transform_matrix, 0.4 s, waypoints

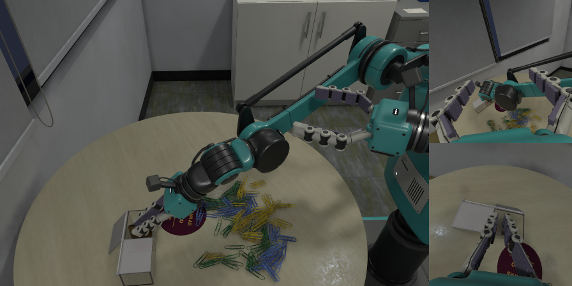R 861 218 80, 71 5 -70, 7 -100 0, 13. L 533 196 380, 86 -50 -8, -50 -87 -1, 116. Camera 692 663 703, 0 -76 -65, -100 1 -1
right matrix: 0.697 0.070 0.714 0.861 0.051 -0.998 0.048 0.218 0.716 0.003 -0.699 0.080; gripper: 0.013
left matrix: 0.068 -0.501 0.863 0.533 -0.051 -0.865 -0.498 0.196 0.996 -0.010 -0.085 0.380; gripper: 0.116

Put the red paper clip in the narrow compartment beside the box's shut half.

right matrix: 0.695 0.066 0.716 0.836 0.046 -0.998 0.048 0.206 0.718 -0.001 -0.696 0.104; gripper: 0.018
left matrix: 0.068 -0.501 0.863 0.533 -0.052 -0.866 -0.498 0.196 0.996 -0.011 -0.085 0.380
